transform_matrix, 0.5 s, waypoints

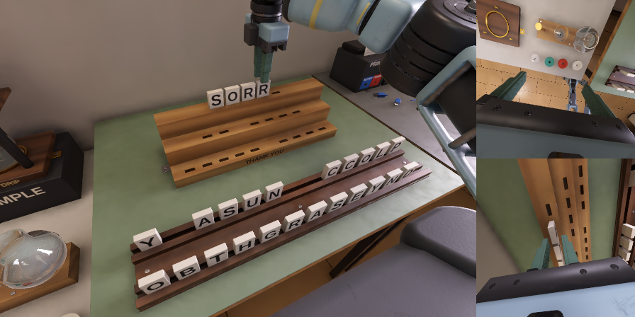R 654 -301 1043, 1 1 -100, -100 1 -1, 24. L 402 381 1117, 0 0 -100, 0 -100 0, 110. Base. Head -24 46. Camera 196 -33 1289, 63 -28 -72, -41 -91 0
right matrix: -0.009 -1.000 0.008 0.654 -1.000 0.009 0.005 -0.301 -0.005 -0.008 -1.000 1.043; gripper: 0.024
left matrix: 1.000 0.001 0.000 0.402 0.001 -1.000 0.001 0.381 0.000 -0.001 -1.000 1.117; gripper: 0.110
base: 0.000 0.000 0.000
head: -0.420 0.804

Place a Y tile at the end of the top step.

right matrix: -0.008 -1.000 0.002 0.590 -1.000 0.008 0.009 -0.207 -0.009 -0.002 -1.000 1.056
left matrix: 1.000 0.001 0.001 0.402 0.001 -1.000 -0.001 0.381 0.001 0.001 -1.000 1.118
